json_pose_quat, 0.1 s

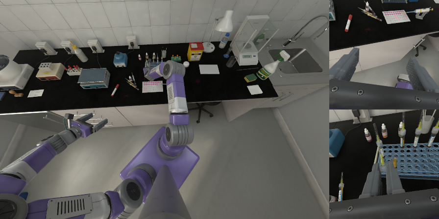R 624 -524 136, 70 -53 -48, -60 -80 0, 15. L 440 52 295, 26 -75 -61, -94 -34 2, 94. Camera 9 -45 900, 27 -31 -91, -75 -66 0
{"right": {"position": [0.624, -0.524, 0.136], "rotation": [0.163, 0.817, -0.273, 0.481], "gripper": 0.015}, "left": {"position": [0.440, 0.052, 0.295], "rotation": [0.261, 0.739, -0.510, 0.354], "gripper": 0.094}}

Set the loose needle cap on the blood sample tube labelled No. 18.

{"right": {"position": [0.626, -0.547, 0.142], "rotation": [0.180, 0.780, -0.262, 0.539], "gripper": 0.009}}
